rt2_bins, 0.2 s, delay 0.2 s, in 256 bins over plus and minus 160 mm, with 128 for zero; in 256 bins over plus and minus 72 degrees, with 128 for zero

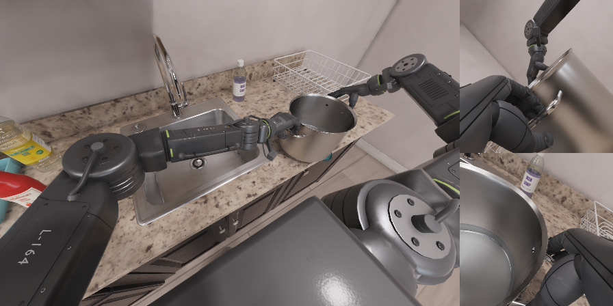R 351 -643 306, 0 26 -97, 100 3 0, 81, tips 12 -12 103, 18 89 104, 3 89 105, -11 90 103, -23 88 86. L 343 -402 307, 2 -62 -79, -3 79 -62, 20, tips 12 -21 104, 20 -56 105, 5 -51 104, -8 -34 52, -18 -33 48. Camera 119 -39 672, 54 -31 -79, -50 -87 0

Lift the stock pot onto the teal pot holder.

0 128 124 133 128 128 128 0 128 128 128 128 128 128 128 128 128 128 128 128 128 128 128 128 132 132 128 128 128 173 128 128 128 128 128 128 128 127 128 128 128 129 128 128 128
